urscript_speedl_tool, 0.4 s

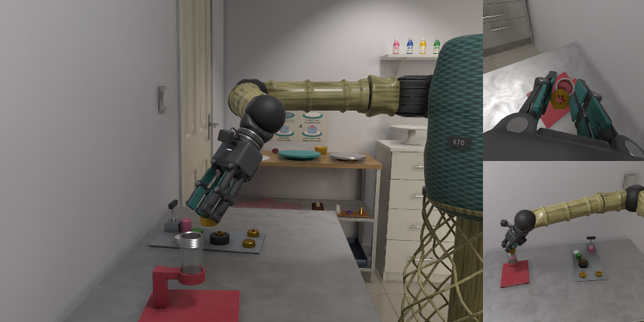R -67 227 828, -51 75 -42, -64 -1 77, 35. Camera 448, 0 16 99, 100 -1 0

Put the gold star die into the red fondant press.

speedl(in_tool([0.025, 0.012, 0.033, 0.00, -0.02, 0.00]), a=5)
rq_move(188)
